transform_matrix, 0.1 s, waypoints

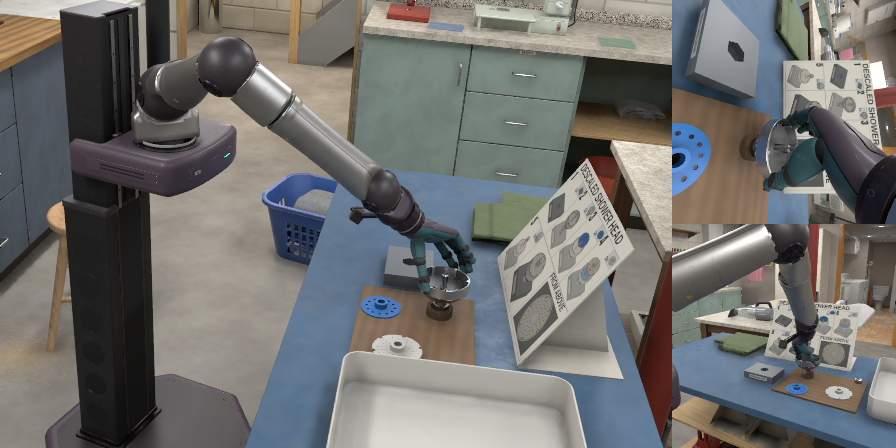R 686 3 917, 46 -16 -87, 33 94 0, 94, tips 15 -5 124, 21 104 125, 4 103 125, -13 102 121, -28 100 105. Base. Camera 984 -1379 1701, -32 84 -44, 92 39 7
matrix: -0.824 0.327 0.463 0.686 0.284 0.945 -0.164 0.003 -0.491 -0.004 -0.871 0.917; gripper: 0.094; thumb: 0.015 -0.005 0.124; index: 0.021 0.104 0.125; middle: 0.004 0.103 0.125; ring: -0.013 0.102 0.121; little: -0.028 0.100 0.105
base: 0.000 0.000 0.000

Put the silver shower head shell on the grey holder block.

matrix: -0.822 0.334 0.461 0.686 0.291 0.943 -0.164 0.003 -0.489 -0.001 -0.872 0.941; gripper: 0.078; thumb: 0.016 0.029 0.125; index: 0.020 0.076 0.127; middle: 0.004 0.089 0.125; ring: -0.013 0.095 0.121; little: -0.028 0.096 0.107
